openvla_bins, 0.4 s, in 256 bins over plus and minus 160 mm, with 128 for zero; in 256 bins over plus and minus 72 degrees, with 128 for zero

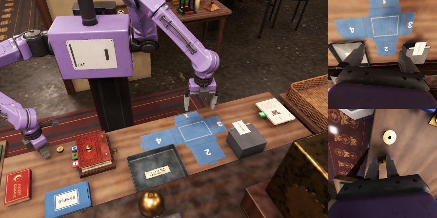R -507 186 1036, 0 72 70, 73 48 -50, 24. L 142 -13 976, 0 72 69, 100 -5 5, 94. Base. Camera 869, 0 -72 -69

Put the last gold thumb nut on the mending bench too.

128 129 128 128 128 128 100 128 128 128 128 128 128 255 128 128 128
